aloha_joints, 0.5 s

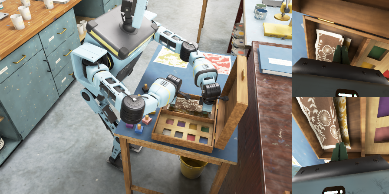R joints 114 27 -99 113 -92 66 -109, 407 -18 52, -7 27 -96, 24 -93 -28, 2. L joints 111 -6 -94 44 -98 98 -115, 591 23 50, -8 26 -96, 24 -93 -27, 2. Torso joints 396. Base. Camera 771 -938 996, -38 64 -67, 86 51 0
[1.943, -0.107, -1.645, 0.774, -1.708, 1.702, -2.000, 0.02, 1.983, 0.469, -1.726, 1.969, -1.606, 1.153, -1.908, 0.02, 0.396, 0.000, 0.000, 0.000]

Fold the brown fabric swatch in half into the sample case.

[1.913, -0.223, -1.670, 0.577, -1.726, 1.688, -2.076, 0.03, 1.948, 0.519, -1.737, 1.969, -1.625, 1.118, -1.961, 0.03, 0.396, 0.000, 0.000, 0.000]
